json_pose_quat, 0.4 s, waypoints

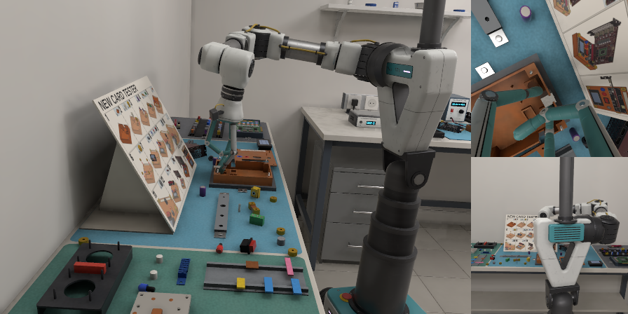R 565 -54 32, 14 -9 -99, 37 -92 13, 42, tips 0 -20 199, -36 -20 140, -17 10 199. Base. Camera 739 961 398, -21 -93 -31, -98 20 6
{"arm": {"position": [0.565, -0.054, 0.032], "rotation": [0.057, 0.978, 0.191, 0.059], "gripper": 0.042, "thumb": [0.000, -0.020, 0.199], "index": [-0.036, -0.020, 0.140], "middle": [-0.017, 0.010, 0.199]}, "base": [0.000, 0.000, 0.000]}

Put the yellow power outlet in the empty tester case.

{"arm": {"position": [0.564, -0.054, 0.051]}}
